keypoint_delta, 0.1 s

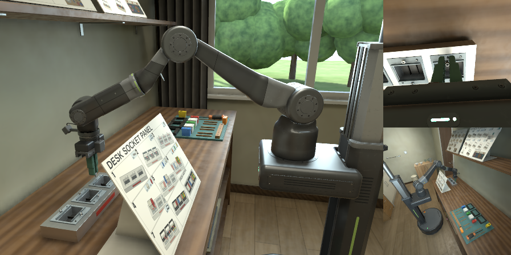R -345 461 900, 0 100 0, 21 1 98, 8. Base. Camera 541, 0 32 95, 100 0 0

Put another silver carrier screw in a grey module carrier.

R500502500501501505499501496
